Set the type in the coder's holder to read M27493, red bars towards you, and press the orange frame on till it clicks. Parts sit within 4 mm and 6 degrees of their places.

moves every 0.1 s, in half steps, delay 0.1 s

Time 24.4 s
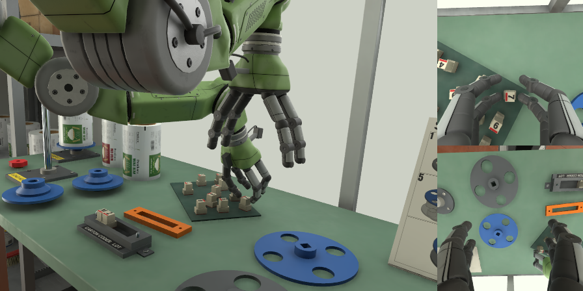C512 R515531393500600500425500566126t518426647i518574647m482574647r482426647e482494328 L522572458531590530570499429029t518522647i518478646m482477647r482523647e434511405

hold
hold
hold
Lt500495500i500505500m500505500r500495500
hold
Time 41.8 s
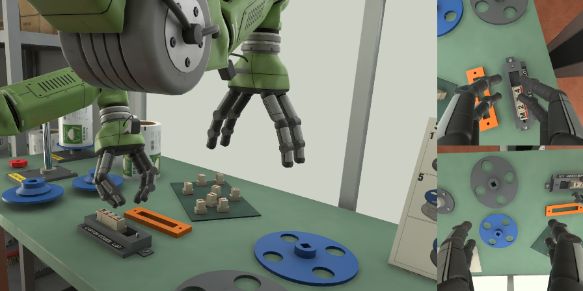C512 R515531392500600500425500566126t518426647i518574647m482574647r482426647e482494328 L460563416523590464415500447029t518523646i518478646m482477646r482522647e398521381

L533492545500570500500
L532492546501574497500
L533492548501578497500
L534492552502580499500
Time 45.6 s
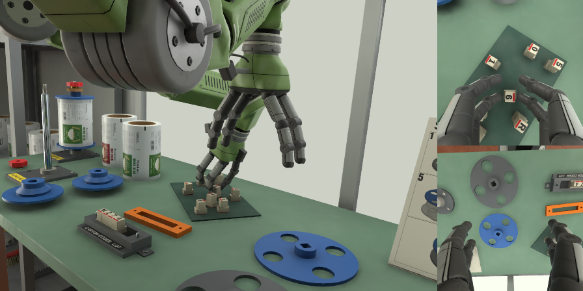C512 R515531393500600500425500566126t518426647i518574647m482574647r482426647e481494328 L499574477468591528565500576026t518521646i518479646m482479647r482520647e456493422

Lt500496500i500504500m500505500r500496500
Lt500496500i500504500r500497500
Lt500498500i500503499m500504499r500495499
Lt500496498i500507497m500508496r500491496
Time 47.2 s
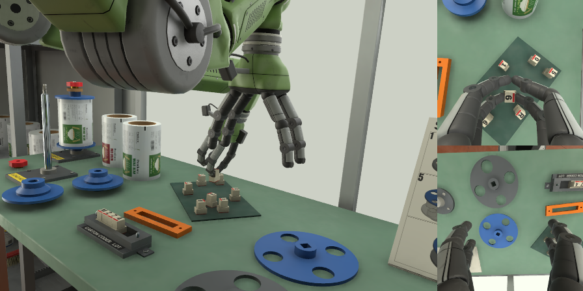C512 R515531393500600500425500566126t518426647i518574647m482574647r482426647e481494328 L497561473464591522552499585000t518509643i518494642m482485646r482514646e454489420

L457488435498418501500
L456492433498414501500
L458492432498414501500
L458494432498414501500
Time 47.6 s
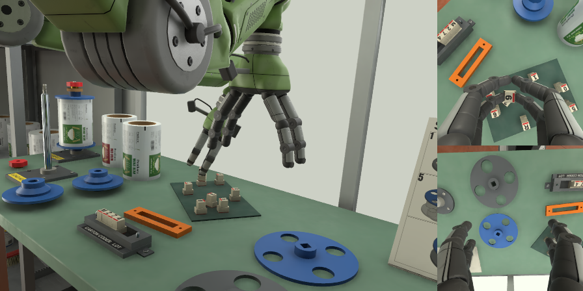C512 R515531393500600500425500566126t518426647i518574647m482574647r482426647e481494328 L487558457458591496490500600000t518509643i518494642m482485646r482514646e448490418

L458496432498414501500e452504487
L460498431498414501500
L462500434498414501500
L462506434497414502500
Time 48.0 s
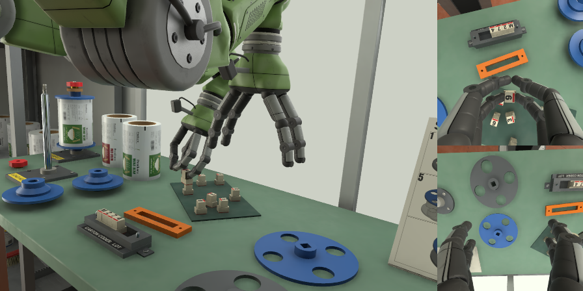C512 R515531393500600500425500566126t518426647i518574647m482574647r482426647e481493328 L481557445467591475440500580000t518509643i518494642m482485646r482514646e439491415

L463504436497414502500
L463508436498414501500
L463508436498416501500
L464510437497416499500
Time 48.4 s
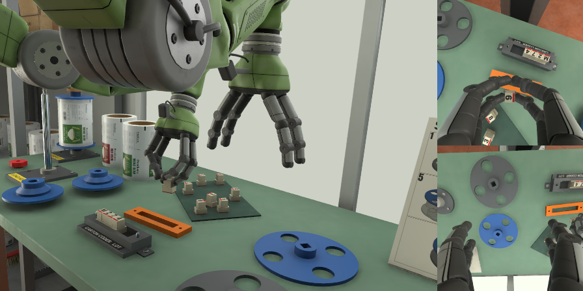C512 R515531393500600500425500566126t518426647i518574647m482574647r482426647e481493328 L474558431488591460404500529000t518509643i518494642m482485646r482514646e423502406

L465510439497416499500
L466510441498414501500
L466510443500416500500
L469510448500424500500
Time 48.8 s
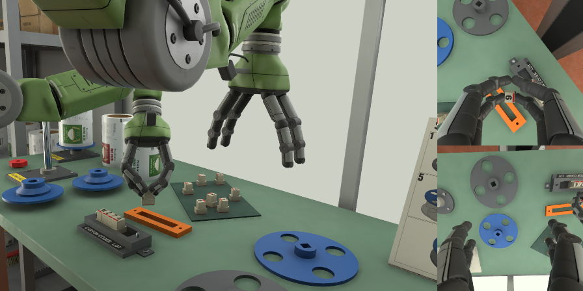C512 R515531393500600500425500566126t518426647i518574647m482574647r482426647e481493328 L467560418514590459405500468000t518509643i518494642m482485646r482514646e404517390

L473510453498434501500
L482510466498452501500
L488510479498470501500
L494506492500486500500
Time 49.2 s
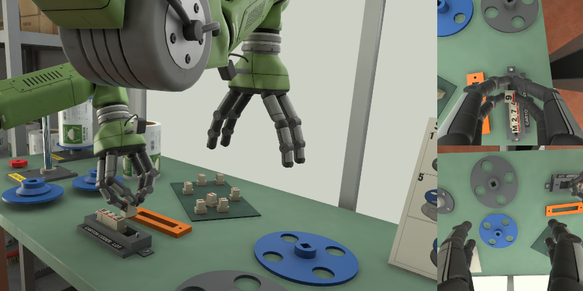C512 R515531392500600500425500566126t518426647i518574647m482574647r482426647e481493328 L462562409531590470430500428000t518509643i518494642m482485646r482514646e389519374

hold
hold
L499500498
hold
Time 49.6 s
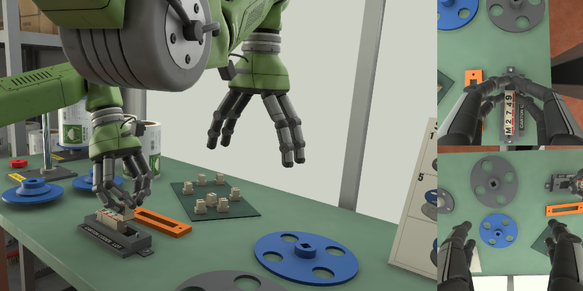C512 R515531393500600500425500566126t518426647i518574647m482574647r482426647e481493328 L461563408533590472435500424000t518509643i518494642m482485646r482514646e386519372

L494502499
L493506500
L494518502
L498528501
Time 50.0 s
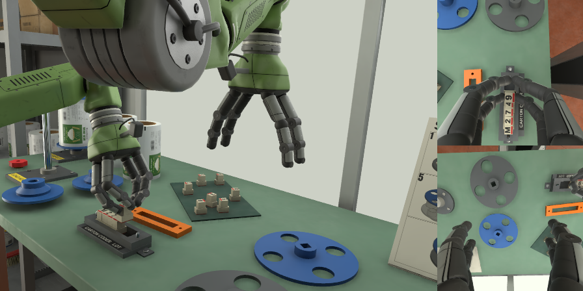C512 R515531393500600500425500566126t518426647i518574647m482574647r482426647e481493328 L460564408532590472435500424000t518509643i518494642m482485646r482514646e386518371

L500528500
L500520500
L497516499
L497514499
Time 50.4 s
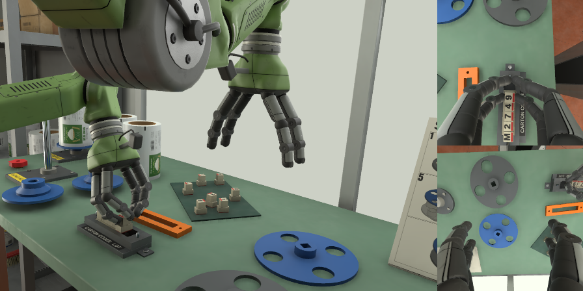C512 R515531393500600500425500566126t518426647i518574647m482574647r482426647e481493328 L460569408532590472435500424000t518509643i518494642m482485646r482514646e386519371

L498510501
L498508501
L497508499
L499506498
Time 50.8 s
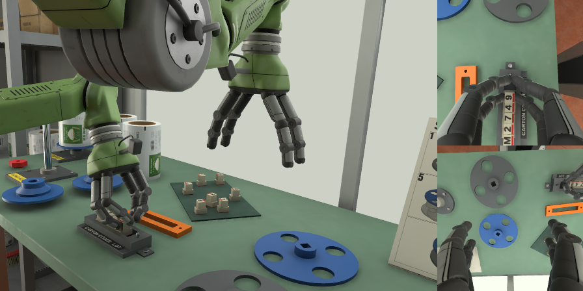C512 R515531393500600500425500566126t518426647i518574647m482574647r482426647e481493328 L460572408532590472435500424000t518509643i518494642m482485646r482514646e386519371

Le502514503
Le502514503
Lr500488496e502512503
Le502512503
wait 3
L499504498t500503501i500496501m500507497r500493497
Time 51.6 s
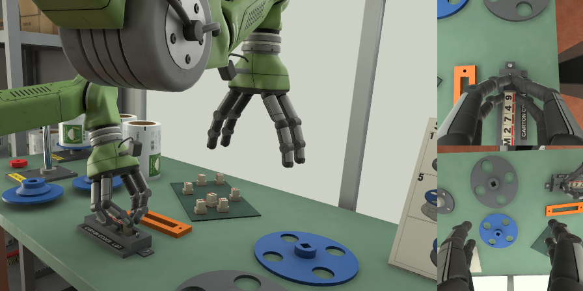C512 R515531393500600500425500566126t518426647i518574647m482574647r482426647e481493328 L460572408532590472435500424000t518509643i518494642m482485646r482514646e386519371

L499500498t500509503i500489504m500499500r500502500
Lt500512503i500484504m500493501r500508501
Lt500510502i500487503m500493501r500508501
Lm500493501
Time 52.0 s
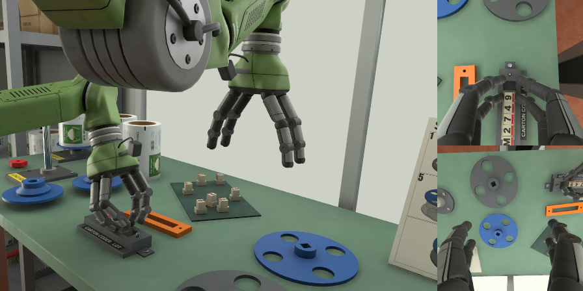C512 R515531393500600500425500566126t518426647i518574647m482574647r482426647e481493328 L460573408532590472435500424021t518519646i518483646m482482646r482518646e386519371

Lr500505501
hold
Lm500497500
L500498500
L500496500r500500499
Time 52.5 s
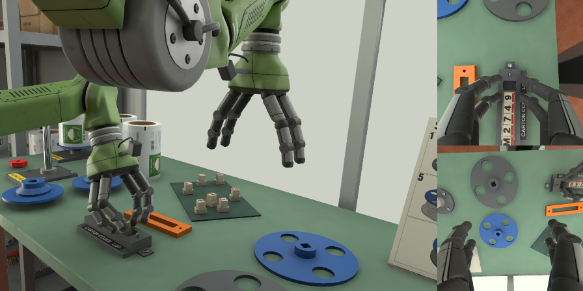C512 R515531392500600500425500566126t518426647i518574647m482574647r482426647e481493328 L460572408532590472435500424029t518523647i518478646m482477646r482524647e386519371

L500490500m500500501r500499499
L502482499m500502500r500499500
L508470509500510500500
L519460524500524500500
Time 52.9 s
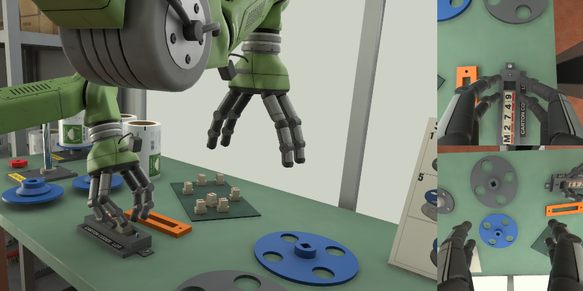C512 R515531393500600500425500566126t518426647i518574647m482574647r482426647e481493328 L460570408532590472434500425029t518523647i518478646m482476647r482523646e386519371

L535458544501544502500
L549464556501556502500
L545476551500550500500
L533490538499536498500
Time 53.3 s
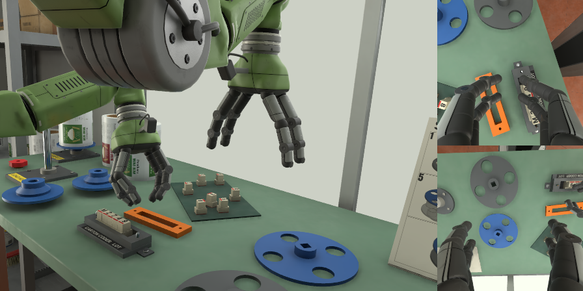C512 R515531393500600500425500566126t518426647i518574647m482574647r482426647e481493328 L468562418522591464414500449029t518523647i518478646m482477646r482523647e399522384

L523496526500528500500
L519496524500528500500
L520496525500528500500
L521498527500526500500
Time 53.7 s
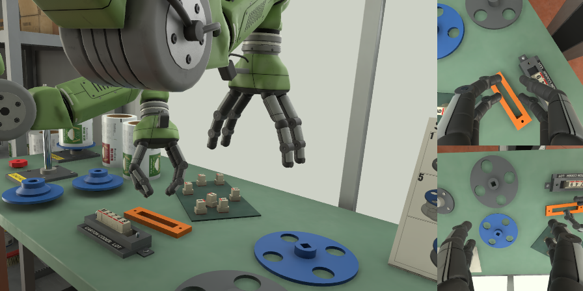C512 R515531392500600500425500566126t518426647i518574647m482574647r482426647e481493328 L473561424512590459404500472029t518523647i518478646m482477646r482523647e412519397

L532500539502538499500
L546504556502556499500
L557506572500568500500
L562510583500578500500e613432590
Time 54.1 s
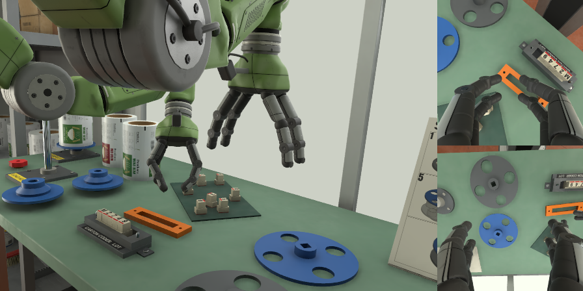C512 R515531393500600500425500566126t518426647i518574647m482574647r482426647e481493328 L481562434499590457400500502029t518523647i518478646m482477646r482523647e422513406

L563514585502580499500
L562516579502574499500e609428573
L550518565503562498500e593436557
L533516545503544498500
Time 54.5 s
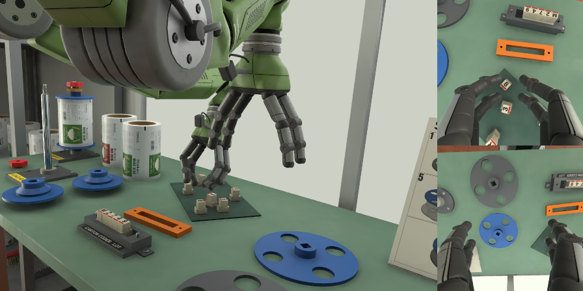C512 R515531393500600500425500566126t518426647i518574647m482574647r482426647e481493328 L493565451476590463416500555029t518523647i518478646m482477646r482523647e446498425

L519514524503526498500
L507508510503512498500
hold
hold
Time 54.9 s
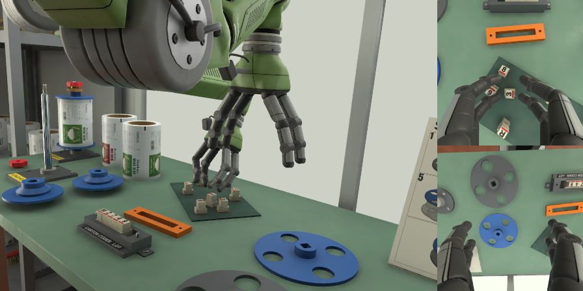C512 R515531393500600500425500566126t518426647i518574647m482574647r482426647e481493328 L497567457471590469427500568029t518523647i518478646m482477646r482523647e456491430

hold
hold
L500508500
L500516500
